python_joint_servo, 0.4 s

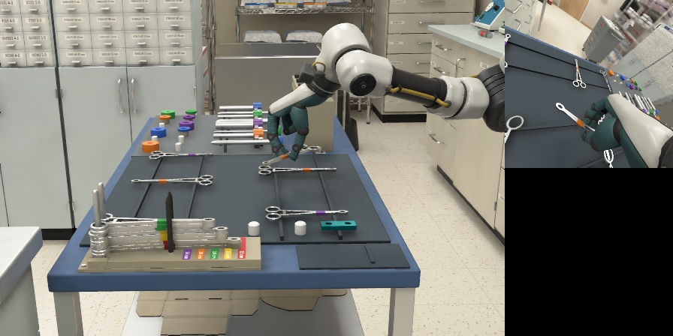R joints 0 32 111 3 -85 52, 420 -434 84, -1 0 -100, 72 -70 0, 6, tips 15 37 124, 24 58 125, 6 59 125, -10 42 57, -22 42 51. Torso joints 425. Base. Camera 693 687 426, -17 -94 -31, -98 18 -1
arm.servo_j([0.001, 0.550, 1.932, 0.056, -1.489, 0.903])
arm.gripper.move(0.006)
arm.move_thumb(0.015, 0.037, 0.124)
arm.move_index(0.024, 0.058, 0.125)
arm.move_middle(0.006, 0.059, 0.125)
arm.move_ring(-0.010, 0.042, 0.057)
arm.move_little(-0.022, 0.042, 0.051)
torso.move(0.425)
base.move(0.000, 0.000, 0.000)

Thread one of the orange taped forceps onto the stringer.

arm.servo_j([-0.229, 1.123, 1.891, 0.737, -0.925, 0.590])
arm.gripper.move(0.000)
arm.move_thumb(0.016, 0.051, 0.119)
arm.move_index(0.023, 0.052, 0.122)
arm.move_middle(0.006, 0.052, 0.121)
arm.move_ring(-0.011, 0.042, 0.057)
arm.move_little(-0.021, 0.041, 0.052)
